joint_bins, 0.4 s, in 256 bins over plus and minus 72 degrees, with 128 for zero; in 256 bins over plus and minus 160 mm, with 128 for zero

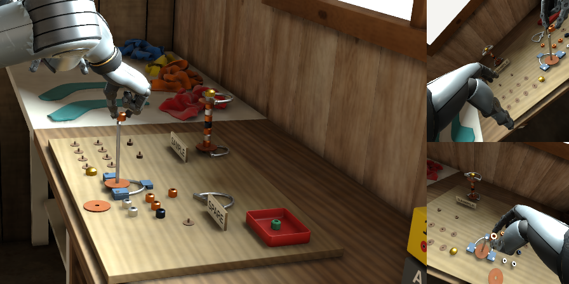R joints 102 61 -95 129 62 -58 114, 521 27 204, -5 34 -94, 99 -8 -8, 6, tips 18 30 123, 25 60 125, 6 45 64, -14 43 56. L joints 14 39 16 144 52 -115 23, 441 300 240, -1 0 -100, -99 16 1, 96, tips 17 13 122, 29 -106 123, 6 -107 125, -18 -107 121. Torso joints 670. Base. Camera 116 -1359 630, 39 87 -32, 92 -39 7

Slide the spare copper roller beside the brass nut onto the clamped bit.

128 126 128 127 128 127 129 0 128 128 128 128 128 128 128 128 128 128 128 128 128 128 128 128 128 128 128 255 128 128 128 128 128 128 128 128 128 128 128 128 128 128 128 128
